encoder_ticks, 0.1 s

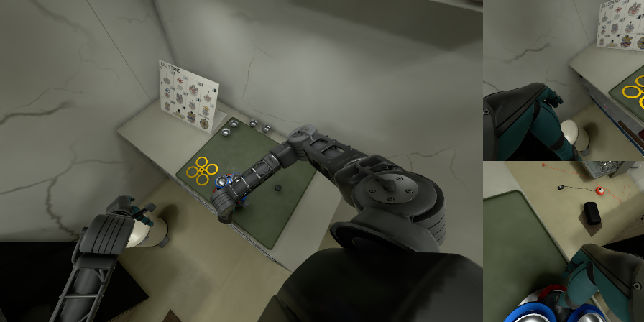R joints 44 39 -90 109 48 -74 -40, 330 -132 883, 24 -51 -83, -36 74 -56, 18, tips 14 24 125, 15 70 125, 6 44 74, -10 40 66. L joints 49 37 -61 115 28 -87 63, 527 102 1107, 0 0 -100, -100 0 0, 96, tips 15 12 123, 21 -106 124, 4 -106 125, -13 -107 122. Torso joints 529. Base. Camera 201 -48 1673, 29 -35 -89, -76 -65 0
2551,2486,1028,3289,2594,1202,1588,18,14,24,125,15,70,125,6,44,74,-10,40,66,2604,2467,1354,3355,2363,1053,2761,96,15,12,123,21,-106,124,4,-106,125,-13,-107,122,529,0,0,2048

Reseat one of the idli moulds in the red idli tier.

2549,2483,1027,3289,2591,1203,1592,18,16,24,124,15,70,125,6,43,74,-10,40,66,2604,2468,1354,3355,2363,1053,2760,96,15,12,123,21,-106,124,4,-106,125,-13,-107,122,529,0,0,2048
